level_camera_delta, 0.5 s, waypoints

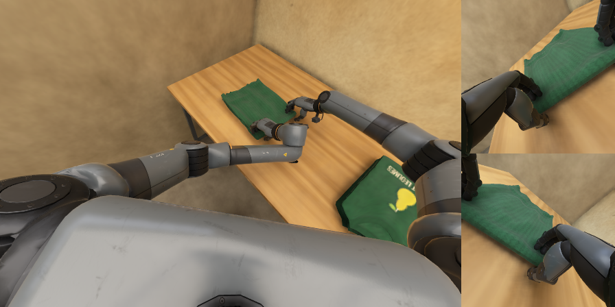R 316 599 544, -12 98 16, -57 -20 80, 42, tips 17 17 123, 26 76 125, 6 76 124, -15 75 121. L 150 599 426, -11 98 15, 57 19 -80, 41, tips 17 -18 123, 26 -75 125, 6 -76 124, -15 -76 121. Base. Head 9 62. Camera 621, 0 88 47, 100 0 0

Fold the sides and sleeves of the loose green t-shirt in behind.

R499504500504500503486t500506501i500491500m500493501r500490500 L501503500504500504486t500494500i499509499m500508500r500510500 B500500500 E500498
